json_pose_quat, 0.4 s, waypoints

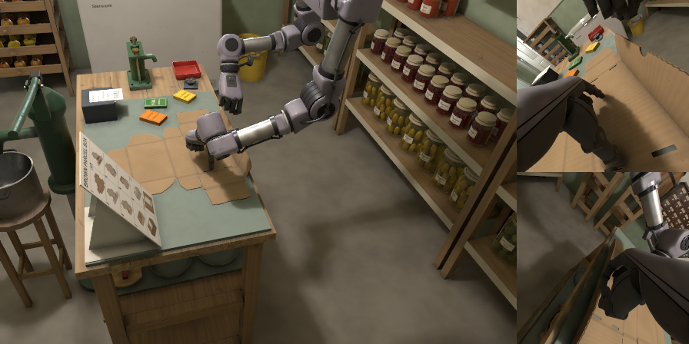R 254 -94 900, 14 -7 -99, 1 100 -7, 0, tips 13 43 106, 21 50 107, 5 44 67, -12 41 60, -27 39 54. L 376 24 825, 0 -2 -100, -14 99 -2, 73, tips 15 15 122, 26 -102 125, 5 -43 75, -11 -40 66, -27 -38 60. Base. Camera 589 1114 1726, -26 -71 -66, -95 30 6
{"right": {"position": [0.254, -0.094, 0.900], "rotation": [0.073, 0.004, 0.997, -0.034], "gripper": 0.000, "thumb": [0.013, 0.043, 0.106], "index": [0.021, 0.050, 0.107], "middle": [0.005, 0.044, 0.067], "ring": [-0.012, 0.041, 0.060], "little": [-0.027, 0.039, 0.054]}, "left": {"position": [0.376, 0.024, 0.825], "rotation": [0.001, -0.073, 0.997, -0.011], "gripper": 0.073, "thumb": [0.015, 0.015, 0.122], "index": [0.026, -0.102, 0.125], "middle": [0.005, -0.043, 0.075], "ring": [-0.011, -0.040, 0.066], "little": [-0.027, -0.038, 0.060]}, "base": [0.000, 0.000, 0.000]}

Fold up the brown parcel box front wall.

{"right": {"position": [0.254, -0.095, 0.892], "rotation": [0.105, 0.002, 0.994, -0.021], "thumb": [0.013, 0.040, 0.108], "index": [0.021, 0.054, 0.110], "middle": [0.005, 0.044, 0.063], "ring": [-0.012, 0.042, 0.057], "little": [-0.027, 0.040, 0.053]}, "left": {"position": [0.369, 0.027, 0.809], "rotation": [0.001, -0.065, 0.998, -0.002], "gripper": 0.058, "thumb": [0.011, 0.007, 0.123], "index": [0.024, -0.091, 0.127], "middle": [0.005, -0.043, 0.074], "ring": [-0.011, -0.040, 0.067], "little": [-0.027, -0.038, 0.059]}}
